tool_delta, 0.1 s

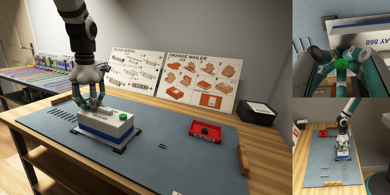R -196 233 472, 0 100 1, 7 1 -100, 20, tips 0 -17 147, 16 -5 146, 12 14 147, -11 15 147, -17 -6 147. Base. Camera 338, 2 38 92, 100 -5 0

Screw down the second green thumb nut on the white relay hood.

R500501499500500499487t500501499i498500499m498499499r501498499l502501499 B500500500
